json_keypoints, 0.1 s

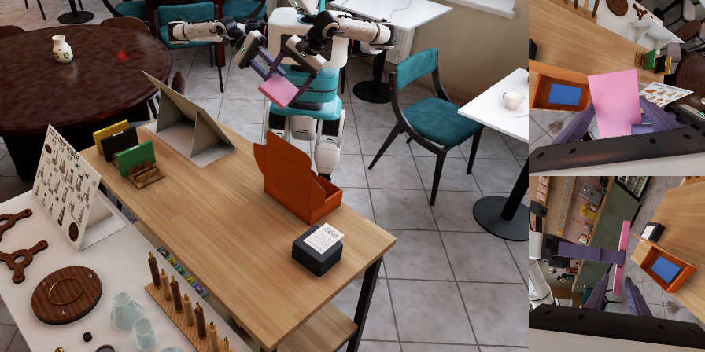R 476 -52 1221, 40 80 -46, 0 -50 -87, 37. L 536 -31 1216, 0 -49 -87, -26 -84 47, 102. Base. Camera 1836 178 1943, -75 -15 -64, -20 98 1
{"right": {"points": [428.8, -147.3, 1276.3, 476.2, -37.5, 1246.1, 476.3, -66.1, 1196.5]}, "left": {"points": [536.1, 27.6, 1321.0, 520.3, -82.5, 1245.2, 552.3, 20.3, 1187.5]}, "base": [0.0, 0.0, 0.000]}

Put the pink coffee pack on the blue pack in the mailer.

{"right": {"points": [428.8, -147.4, 1275.6, 476.2, -36.9, 1246.6, 476.4, -66.8, 1194.8]}, "left": {"points": [536.0, 27.8, 1320.4, 522.2, -76.6, 1241.5, 550.4, 14.3, 1190.3]}}
